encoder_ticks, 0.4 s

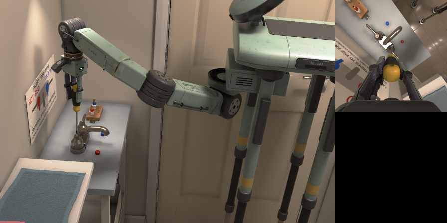R joints -53 113 77 81 69 105 -85, 757 85 243, 0 0 -100, -79 61 0, 31. Torso joints 618. Camera 331 1394 954, 6 -87 -49, -99 -10 6
1440,3329,2927,2968,2830,3244,1078,31,618

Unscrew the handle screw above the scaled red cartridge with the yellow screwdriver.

1438,3321,2928,2976,2837,3240,1256,21,617
